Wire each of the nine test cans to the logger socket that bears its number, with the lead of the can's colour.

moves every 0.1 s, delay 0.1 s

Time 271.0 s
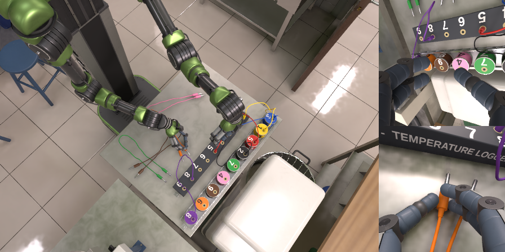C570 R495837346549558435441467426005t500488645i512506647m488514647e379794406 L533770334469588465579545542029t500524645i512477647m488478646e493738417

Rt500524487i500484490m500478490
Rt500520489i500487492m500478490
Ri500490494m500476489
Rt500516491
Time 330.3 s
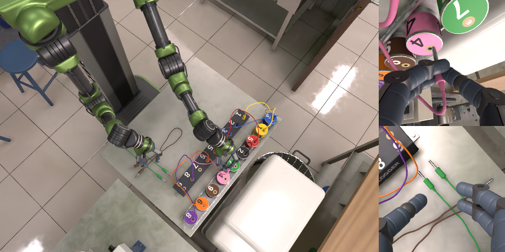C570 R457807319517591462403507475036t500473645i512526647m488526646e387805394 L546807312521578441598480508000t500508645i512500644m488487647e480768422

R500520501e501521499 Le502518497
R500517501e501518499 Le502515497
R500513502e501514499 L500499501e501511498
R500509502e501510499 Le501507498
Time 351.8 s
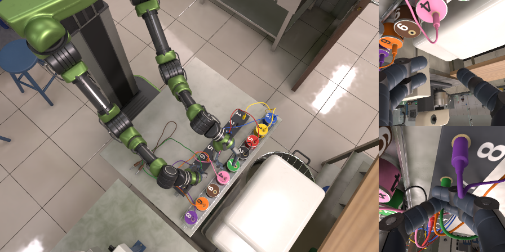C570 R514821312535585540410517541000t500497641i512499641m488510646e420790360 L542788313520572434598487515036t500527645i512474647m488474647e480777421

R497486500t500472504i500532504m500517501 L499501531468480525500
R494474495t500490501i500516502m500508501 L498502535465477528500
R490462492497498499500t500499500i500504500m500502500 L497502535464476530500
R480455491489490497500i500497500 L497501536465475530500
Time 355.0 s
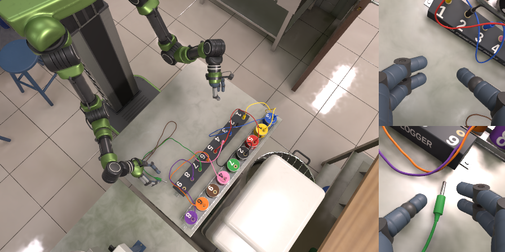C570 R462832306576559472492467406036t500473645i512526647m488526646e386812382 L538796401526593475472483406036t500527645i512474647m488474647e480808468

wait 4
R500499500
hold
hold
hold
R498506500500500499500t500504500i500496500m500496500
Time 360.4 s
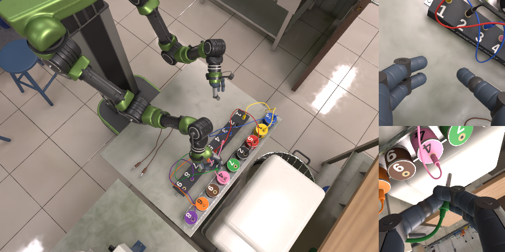C570 R531789310555577468577469556000t500493643i512498642m488514647e443778372 L538796401526593475473482405036t500527645i512474647m488474647e480808468

R551520518470467521500
R539534514473469518500
R524541509479476514500t500520488m500479491 L499499500
R511543504486484509500
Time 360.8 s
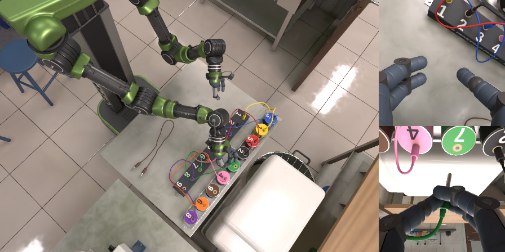C570 R548796315548579461552510585000t500493643i512498642m488514647e451772380 L538796401526593475473482406036t500527645i512474647m488474647e480808468

R503537501492491504500
R499526500496495502500t500517490i500493496m500480491
R498516500t500511495i500497499m500484494
R498507500t500506498i500501501m500488496
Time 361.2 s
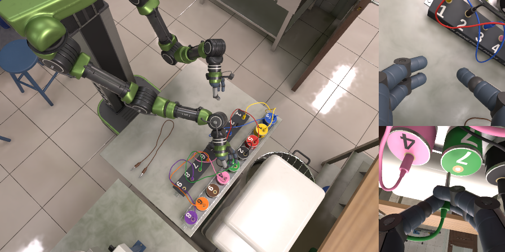C570 R550808316547578459541522589000t500494643i512499642m488515647e450775383 L538796401526593475473482406036t500527645i512474647m488474647e480808468

hold
Rt500507497
Ri500499499
hold
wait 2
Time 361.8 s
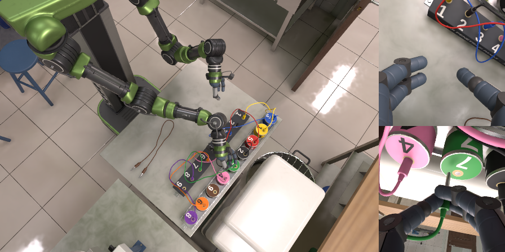C570 R550809316547578459541522589000t500493644i512500643m488515647e449776383 L538796401526593475473482406036t500527645i512474647m488474647e480808468

hold
R498498500
hold
hold
R498499500
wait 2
R501500502
R503501505501501500500
R505501508
R506501508
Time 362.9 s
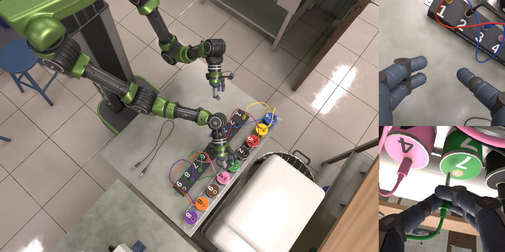C570 R551810316547578459541521589000t500493644i512500643m488515647e450775383 L538796401526593475473482406036t500527645i512474647m488474647e480808468

R505503505501500501500
R505503501
R504504499501500500500
R502504498
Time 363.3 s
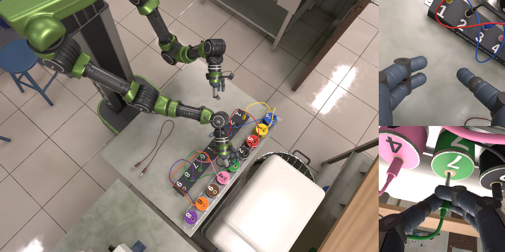C570 R553811318547579460541521589000t500493644i512500643m488515647e452772383 L538796401526593475473482406036t500527645i512474647m488474647e480808468

R500505499
R499505500
R498506500
R498505500
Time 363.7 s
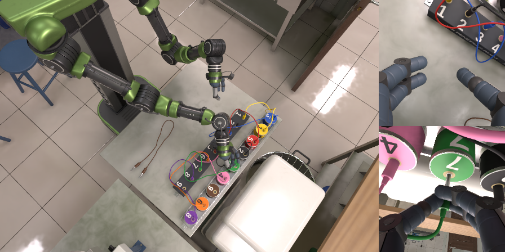C570 R554813318547579460542520589000t500493644i512500643m488515647e453771383 L538796401526593475473482406036t500527645i512474647m488474647e480808468

R498504500
R498504501
R498505501
R498507500t500510496i500497499m500486495
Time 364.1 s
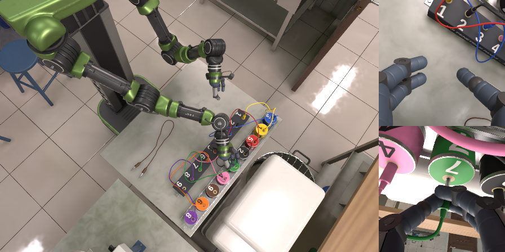C570 R554814318547579460542520589000t500493644i512500643m488515647e453771383 L538796401526593475473482406036t500527645i512474647m488474647e480808468

R498508500t500513494i500495498m500484494
R497509500t500515493i500493497m500482493
R498507500t500517491i500492496m500480492
Rt500519489i500490495m500478490
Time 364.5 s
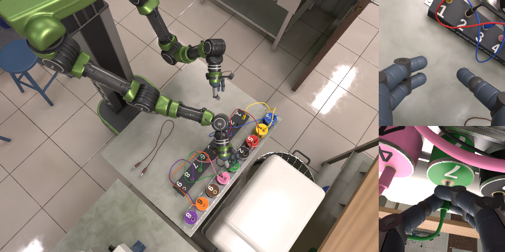C570 R554816318547579460542520589000t500494644i512500643m488514647e453770383 L538796401526593475473482406036t500527645i512474647m488474647e480808468

Rt500520488i500489494
hold
Rt500519489
hold
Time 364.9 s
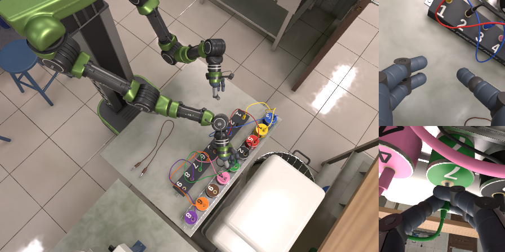C570 R554816318547578460542520589000t500495643i512499643m488514647e453770383 L538796401526593475473482406036t500527645i512474647m488474647e480808468

R497502500t500516491i500493496m500479491
R497501500t500506497i500502500m500488495
R498498499501498502500t500494501i500512503m500497498
R500494499502495504500t500489503i500516504m500501500
R501489498504491505500t500489502m500501499
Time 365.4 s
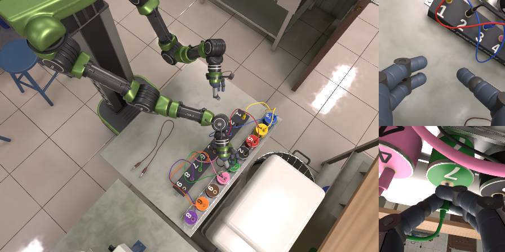C570 R554816318547579461540520589000t500492643i512504644m488514647e453771382 L538796401526593475473482406036t500527645i512474647m488474647e480808468

R502485497505490506500t500490503
R501487497504491505500t500496501
Rt500500501i500501500
R499496500501497501500t500502500
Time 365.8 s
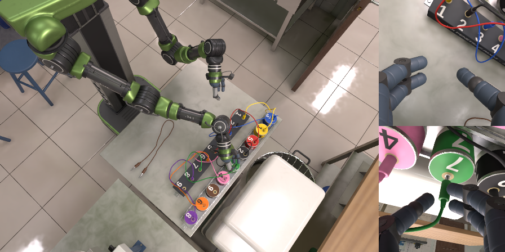C570 R555813317545584470530518594016t500482646i512515647m488515646e453768380 L538796401526593475473482406036t500527645i512474647m488474647e480808468

hold
Rt500501499
hold
Rt500506500i500496500m500497501
Rt500505500i500495500m500496500
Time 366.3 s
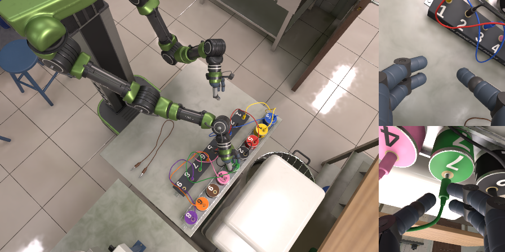C570 R555812317545584471528517594014t500484645i512515647m488515646e453768380 L538796401526593475473482406036t500527645i512474647m488474647e480808468

R499500500t500505500i500495500m500496500
Rt500506500i500495500m500495500
Rt500505500i500495500m500495500
Rt500505500i500499500m500495500
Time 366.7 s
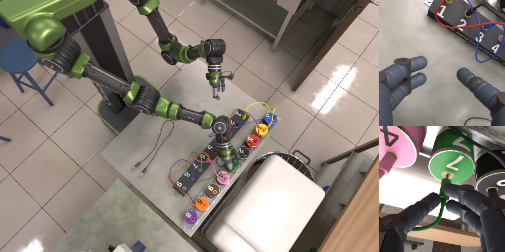C570 R555813317545584471528517594003t500490646i512510647m488511647e454768379 L538796401526593475473482406036t500527645i512474647m488474647e480808468

R498500501t500502499i500498499m500499499
R498503501t500508497i500493498m500495498
R498506501i500493498
R498511501
R498515500t500507497m500495498
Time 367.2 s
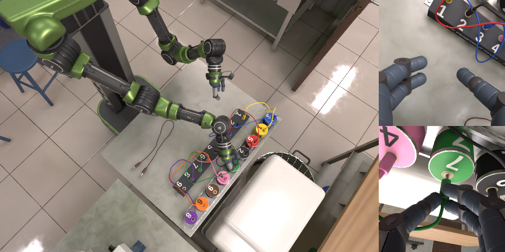C570 R555813317545584471528517594000t500492646i512509647m488509647e453768380 L538796401526593475473482406036t500527645i512474647m488474647e480808468

R498520500i500495498
R498523500
R497524500
hold
